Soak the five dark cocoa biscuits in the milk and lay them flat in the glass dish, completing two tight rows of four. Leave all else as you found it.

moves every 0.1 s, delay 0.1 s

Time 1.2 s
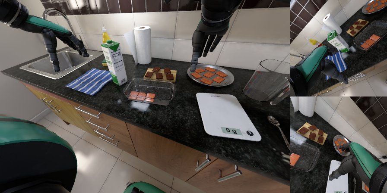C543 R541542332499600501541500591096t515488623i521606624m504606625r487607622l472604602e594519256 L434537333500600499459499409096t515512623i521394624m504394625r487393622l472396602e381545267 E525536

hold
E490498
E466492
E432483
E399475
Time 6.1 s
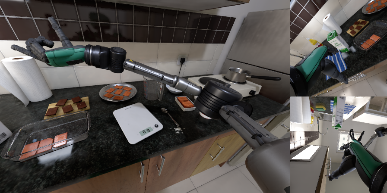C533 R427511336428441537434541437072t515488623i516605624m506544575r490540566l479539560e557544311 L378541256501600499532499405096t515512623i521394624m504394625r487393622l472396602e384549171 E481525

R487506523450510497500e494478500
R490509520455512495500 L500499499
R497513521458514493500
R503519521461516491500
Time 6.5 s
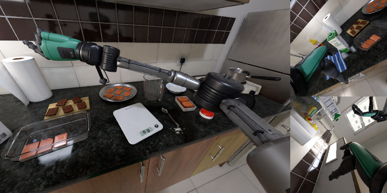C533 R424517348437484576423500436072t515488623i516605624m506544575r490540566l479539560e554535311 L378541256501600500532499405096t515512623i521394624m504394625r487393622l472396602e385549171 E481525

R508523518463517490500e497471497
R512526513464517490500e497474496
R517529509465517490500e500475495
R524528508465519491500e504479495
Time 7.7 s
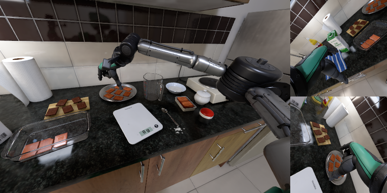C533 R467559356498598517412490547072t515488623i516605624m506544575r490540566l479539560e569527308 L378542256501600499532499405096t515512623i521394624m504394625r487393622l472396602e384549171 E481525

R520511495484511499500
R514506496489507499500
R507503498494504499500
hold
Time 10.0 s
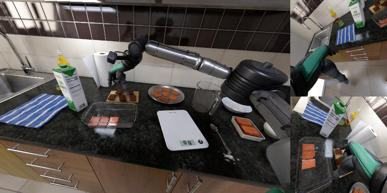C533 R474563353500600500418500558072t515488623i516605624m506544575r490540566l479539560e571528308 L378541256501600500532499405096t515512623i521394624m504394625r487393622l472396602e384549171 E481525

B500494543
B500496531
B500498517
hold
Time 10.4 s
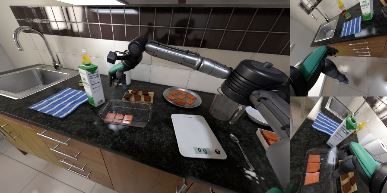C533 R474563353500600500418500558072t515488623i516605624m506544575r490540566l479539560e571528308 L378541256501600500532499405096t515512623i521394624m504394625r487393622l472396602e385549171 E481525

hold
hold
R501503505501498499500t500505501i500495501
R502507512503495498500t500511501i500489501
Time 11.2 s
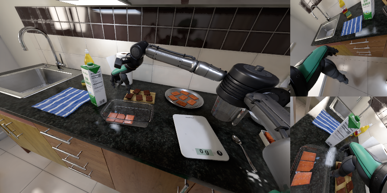C533 R476569365505600508411501545049t515503624i516590625m506544575r490540566l479539560e567533310 L378541256501600500532499405096t515512623i521394624m504394625r487393622l472396602e384549171 E481525

R508525544511486497500t500507500i500493500m500500499l500500499
R508523539509487497500t501521498i501481498m500500497r500501498l500500498
R506518530507490498500t500502500i500499500m501500500r500501500l500500499
R504511519505493499500t500510499i500490499m500500499r500500499
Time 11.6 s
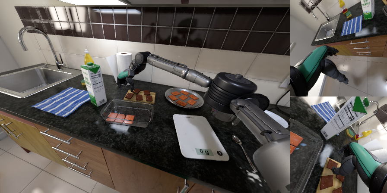C533 R479579382506598521404500527024t516519624i516573625m506544573r490540565l479539559e560539311 L378541256501600499532499405096t515512623i521394624m504394625r487393622l472396602e384549171 E481525

R502505509t499493501i499508501m500500502r500500501l500500501
hold
Rm500500501r500500501
Rt500497500
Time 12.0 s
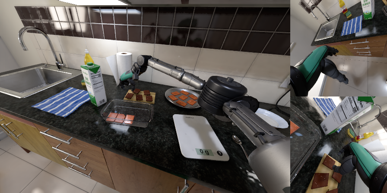C533 R480582386506597525403500522030t515516625i515578625m506544574r490540566l478539559e558540311 L378541256501600499532499405096t515512623i521394624m504394625r487393622l472396602e384549171 E481525

hold
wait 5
R499499500
hold
hold
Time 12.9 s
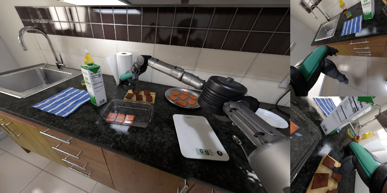C533 R480581386506597525403500523033t515514624i515579625m506544574r490540566l478539560e558540311 L378541256501600499532499405096t515512623i521394624m504394625r487393622l472396602e384549171 E481525

R500499499
hold
R501500500e501496500
R502505501
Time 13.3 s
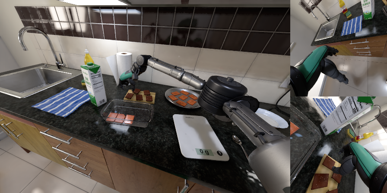C533 R479581386506597525403500523033t515514624i515579625m506544574r490540566l478539560e558540311 L378541256501600499532499405096t515512623i521394624m504394625r487393622l472396602e384549171 E481525

R504511501
R505518501
R506520501500499500500
R504518501
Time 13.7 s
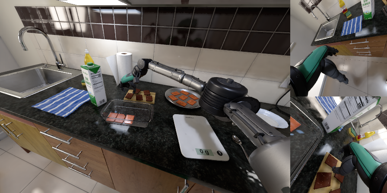C533 R481588386506597525402500522033t515514624i515579625m506544574r490540566l478539560e560542311 L378541256501600499532499405096t515512623i521394624m504394625r487393622l472396602e384549171 E481525

R502513500
R500510500
R500508500
R500505500
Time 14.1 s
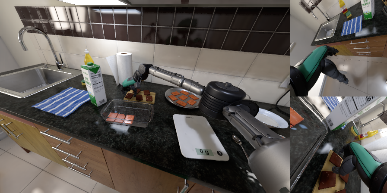C533 R482593386506597525402500522033t515514624i515579625m506544574r490540566l478539560e560545311 L378541256501600499532499405096t515512623i521394624m504394625r487393622l472396602e384549171 E481525

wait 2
R500502500
R500503500
hold
R501503500t501500500
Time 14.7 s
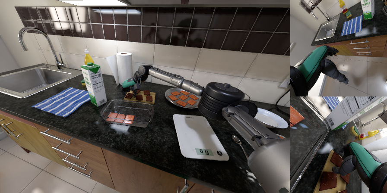C533 R482593386506597525402500522033t514514624i515579625m506544574r490540566l478539560e560545311 L378542256501600500532499405096t515512623i521394624m504394625r487393622l472396602e384549171 E481525

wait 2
R501500501500501500500
R500498501t501503500i500497500
R500498500t501505500i500495500
Ri500495500
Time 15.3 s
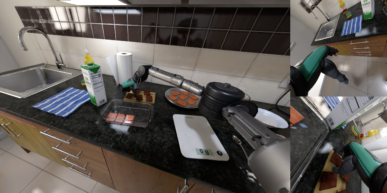C533 R482593386506597525403501523031t515515624i515578625m506544574r490540566l478539560e560545311 L378542256501600499532499405096t515512623i521394624m504394625r487393622l472396602e384549171 E481525

Rt500504500i500495500
Rt500501500i500498500
R500499500t500505499i500494499m500500498r500500498l501500498
Rm500500497r500500497
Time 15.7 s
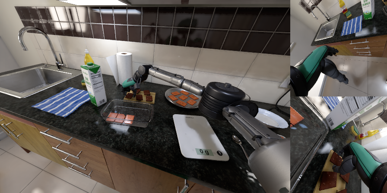C533 R482593386506597525403500522025t515519624i515574625m506543574r490540566l479539559e560545311 L378541256501600499532499405096t515512623i521394624m504394625r487393622l472396602e384549171 E481525

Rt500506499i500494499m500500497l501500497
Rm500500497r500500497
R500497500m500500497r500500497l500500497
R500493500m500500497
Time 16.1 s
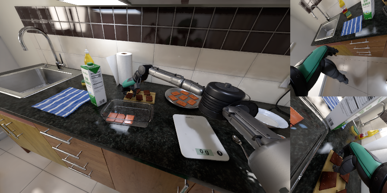C533 R482592386506597525403500522024t515520624i515573625m506544570r490540562l479539556e560544311 L378541256501600499532499405096t515512623i521394624m504394625r487393622l472396602e384549171 E481525

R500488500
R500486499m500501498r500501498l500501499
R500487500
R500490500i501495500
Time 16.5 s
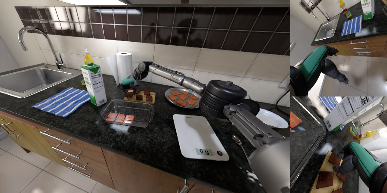C533 R482587386506597525403500523018t515524623i515569625m506544567r490541559l478540554e560543311 L378541256501600499532499405096t515512623i521394624m504394625r487393622l472396602e384549171 E481525

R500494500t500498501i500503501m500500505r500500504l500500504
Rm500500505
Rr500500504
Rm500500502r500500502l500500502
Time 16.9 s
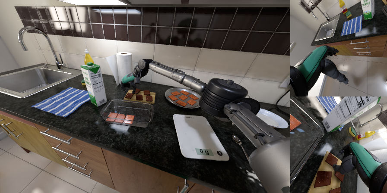C533 R482586386506597525403500522021t515522624i515572626m506544571r490541563l478540557e560542311 L378541256501600499532499405096t515512623i521394624m504394625r487393622l472396602e384549171 E481525

Rm500500502r500500502
Rt500499500i500501500
R500501500t500493500i500507500m500500502r500500502
R500503500i500507500r500499501l501499501
R500505500t500494500
R500505500
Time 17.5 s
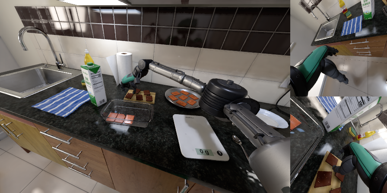C533 R482587386506597525403500523031t515516624i515578626m506544574r490540566l479539559e560542311 L378541256501600499532499405096t515512623i521394624m504394625r487393622l472396602e384549171 E481525

R500505500
R500505500500501500500
R500507500
R500508500
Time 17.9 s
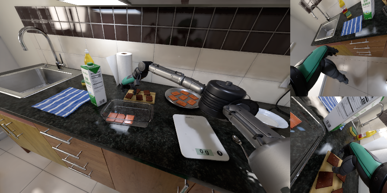C533 R481589386506597525403500523033t515514624i515579626m506544574r490540566l479539560e560544311 L378541256501600499532499405096t515512623i521394624m504394625r487393622l472396602e384549171 E481525

R501509500
R500508500
R500505500
hold
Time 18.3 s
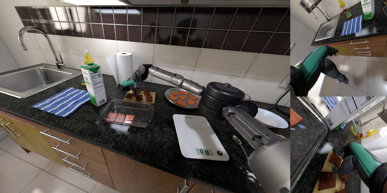C533 R482593386506597525403500523033t515514624i515579626m506544574r490540566l479539560e559545311 L378541256501600499532499405096t515512623i521394624m504394625r487393622l472396602e384549171 E481525

hold
Rt500507500i500495500
hold
Ri500494500
Rt500503499i500496499
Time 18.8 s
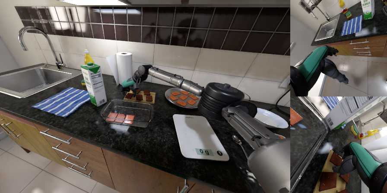C533 R481593387506597525403500523025t515520625i515575626m506544574r490540566l479539560e559545311 L378541256501600499532499405096t515512623i521394624m504394625r487393622l472396602e384549171 E481525

Rt500505499i500494499m500499497r500500498l500501498
Rt500506499m500500497r500500497l501500497
Rm500500497
Rm500500497r500500497l500500497
Ri501495499m500500497r500500497
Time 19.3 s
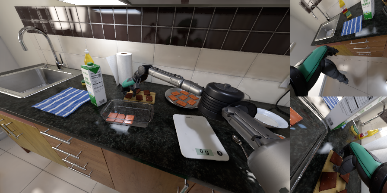C533 R482593387506597525403500523024t515520624i515574625m507544571r490540563l479539557e560545311 L378541256501600499532499405096t515512623i521394624m504394625r487393622l472396602e384549171 E481525

Rm500500497
Rm500500497r500501498l500501498
hold
hold
Rr499501499
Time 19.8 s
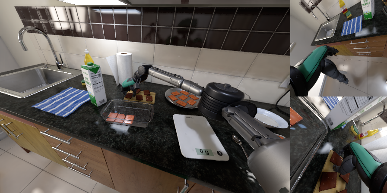C533 R482593387506597525403500523024t515520624i515574625m507544567r490541559l478540554e560545311 L378541256501600499532499405096t515512623i521394624m504394625r487393622l472396602e384549171 E481525

hold
R501500500
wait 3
R500497500
R500493500
R500489499
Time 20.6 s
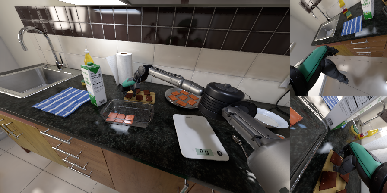C533 R482592387506597525403500523024t515520624i515574625m507544567r490541559l478540554e560545311 L378541256501600499532499405096t515512623i521394624m504394625r487393622l472396602e384549171 E481525

R500487499
R501486500
R500488500
R500493500
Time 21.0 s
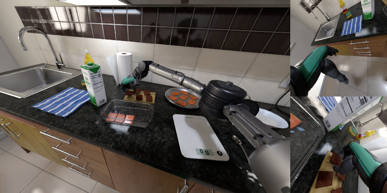C533 R482587387506597525403500523024t515520624i515574625m507544567r490541559l478540554e560543311 L378541256501600499532499405096t515512623i521394624m504394625r487393622l472396602e384549171 E481525

hold
hold
R504494497
R509489493
R521485485
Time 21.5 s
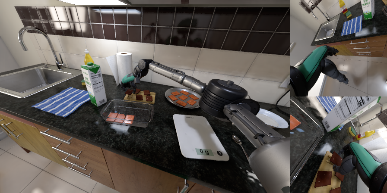C533 R483585386506597525403500524024t515520624i515574625m507544567r490541559l478540554e563542310 L378542256501600499532499405096t515512623i521394624m504394625r487393622l472396602e385549171 E481525

R533485477e545492492
R542486471500501500500e553492487
R545489468e555495481
R545492467499501500500e551498478
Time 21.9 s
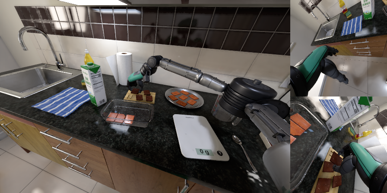C533 R494580378507596525403500524024t515520624i515574625m507544567r490541559l478540554e577540307 L378542256501600499532499405096t515512623i521394624m504394625r487393622l472396602e384549171 E481525

R545493466e549499474
R545494466e547499470
R545494466e543499467
R545494466499501500500
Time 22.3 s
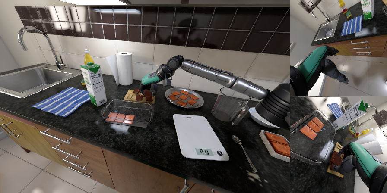C533 R515576363506596526403500525024t515520624i515574625m507544567r490541559l478540554e603539293 L378541256501600499532499405096t515512623i521394624m504394625r487393622l472396602e384549171 E481525

R546494466
R546496466
R546495467t501506499
R546496468499501499500
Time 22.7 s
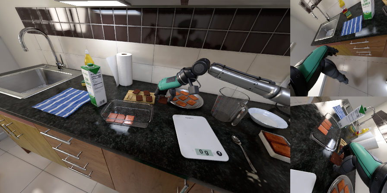C533 R534574349506597525403499526024t515520624i515574625m507544567r490541559l478540554e618539276 L377542256501600499532499405096t515512623i521394624m504394625r487393622l472396602e384549171 E481525

R546496468
R546496468e521502448
R547495468499501500500
R547495470
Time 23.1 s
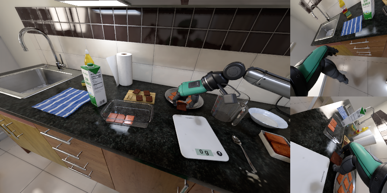C533 R553572335507597525404500527023t515521624i515574625m507544567r490541559l478540554e627539253 L378542256501600499532499405096t515512623i521394624m504394625r487393622l472396602e384549171 E481525

R548495471499501499500
R549496472
R550497473499501499500e499508453
R551497475500502500500
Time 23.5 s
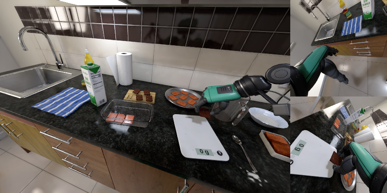C533 R572570323507597525404500529023t515521624i515574625m507544567r490541559l478540554e628541232 L378541256501600500532499405096t515512623i521394624m504394625r487393622l472396602e384549171 E481525

R552497478500502500500
R554498481499502500500
R555499484499502499500
R556500488499503499500
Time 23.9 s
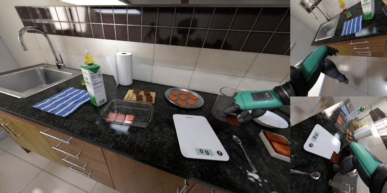C533 R594569314508597525405499531023t515521624i515574625m507544567r490541559l478540554e626544218 L378541256501600500532499405096t515512623i521394624m504394625r487393622l472396602e384549171 E481525

R556501493499503499500e498505493
R556503500500503500500
R556505507500504500500
R554507514499505499500
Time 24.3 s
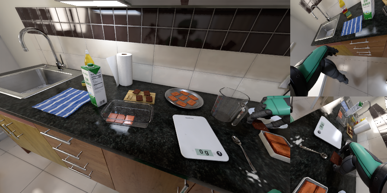C533 R617571312508597524406499535023t515521624i515574625m507544567r490541559l478540554e625546217 L377542256501600500532499405096t515512623i521394624m504394625r487393622l472396602e384549171 E481525

R552508520500505499500
R549509526500505499500
R547511531500506499500
R543512535500506499500
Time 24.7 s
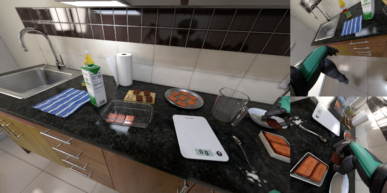C533 R638574320510597523409499542023t515521624i515574625m507544567r490541559l478540554e628543230 L377542256501600500532499405096t515512623i521394624m504394625r487393622l472396602e385549171 E481525

R541512537500506499500
R537512538500505498500
R532512537500505498500
R522509529501504499500
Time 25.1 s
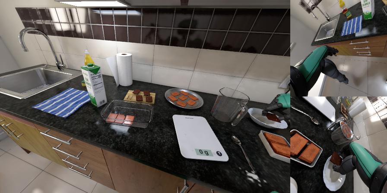C533 R654580335512597521412500548023t515521624i515574625m507544567r490541559l478540554e627541250 L377542256501600500532499405096t515512623i521394624m504394625r487393622l472396602e384549171 E481525

R514506519501503499500
R507502509
hold
hold
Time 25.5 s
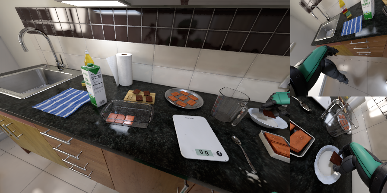C533 R659582341513597522414500551023t515521624i515574625m507544567r490541559l478540554e626540257 L377542256501600499532499405096t515512623i521394624m504394625r487393622l472396602e384549171 E481525

R500500501
hold
hold
hold
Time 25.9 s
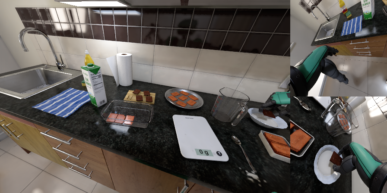C533 R659582342513597522414500551023t515521624i515574625m507544567r490541559l478540554e626540257 L377542256501600499532499405096t515512623i521394624m504394625r487393622l472396602e384549171 E481525

hold
R501504500
R502509500
R502516500
R503521499
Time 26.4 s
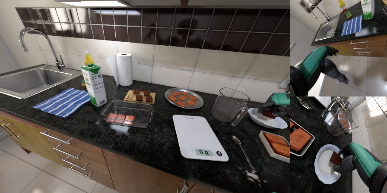C533 R660584342513597522414500551023t515521624i515574625m507544567r490541559l478540554e626541257 L377542256501600499532499405096t515512623i521394624m504394625r487393622l472396602e384549171 E481525

R503521499
R501517500
R500513500
R500509500
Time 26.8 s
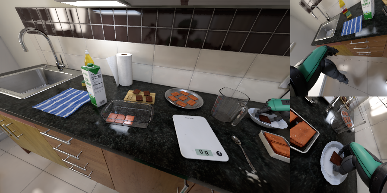C533 R661592342513597522414500551023t515521624i515574625m507544567r490541559l478540554e625541258 L377542256501600499532499405096t515512623i521394624m504394625r487393622l472396602e384549171 E481525

R500505500
hold
R500500499499500500500
hold
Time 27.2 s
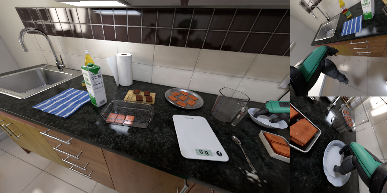C533 R661594342513597522414500551023t515521624i515574625m507544567r490541559l478540554e625541258 L377542256501600500532499405096t515512623i521394624m504394625r487393622l472396602e385549171 E481525

hold
hold
hold
hold
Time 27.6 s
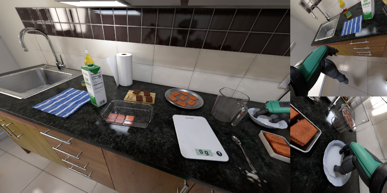C533 R661594342513597521414500551023t515521624i515574625m507544567r490541559l478540554e625541258 L377542256501600499532499405096t515512623i521394624m504394625r487393622l472396602e384549171 E481525

hold
hold
hold
hold
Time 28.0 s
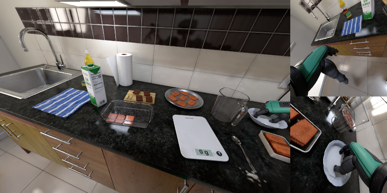C533 R661594342513597521414500551023t515521624i515574625m507544567r490541559l478540554e625541258 L377542256501600499532499405096t515512623i521394624m504394625r487393622l472396602e384549171 E481525

hold
hold
hold
hold
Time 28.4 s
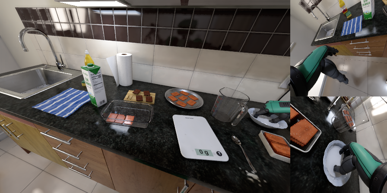C533 R661594342513597521414500551023t515521624i515574625m507544567r490541559l478540554e625541258 L377542256501600499532499405096t515512623i521394624m504394625r487393622l472396602e384549171 E481525

hold
hold
hold
hold
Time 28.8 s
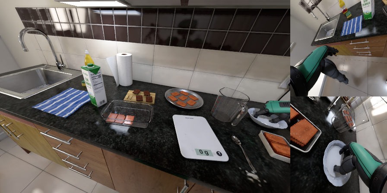C533 R661594342513597521414500551023t515521624i515574625m507544567r490541559l478540554e625541258 L377542256501600499532499405096t515512623i521394624m504394625r487393622l472396602e384549171 E481525

hold
hold
hold
hold
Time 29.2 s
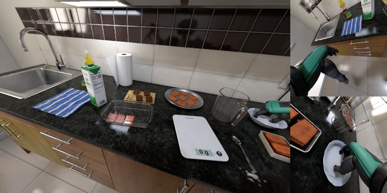C533 R661594342513597521414500551023t515521624i515574625m507544567r490541559l478540554e625541258 L377542256501600499532499405096t515512623i521394624m504394625r487393622l472396602e384549171 E481525

hold
hold
hold
hold
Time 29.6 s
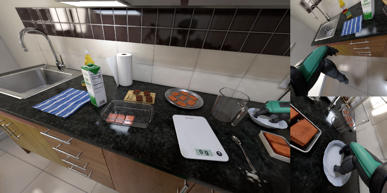C533 R661594342513597521414500551023t515521624i515574625m507544567r490541559l478540554e625541258 L377542256501600499532499405096t515512623i521394624m504394625r487393622l472396602e384549171 E481525

hold
hold
hold
hold
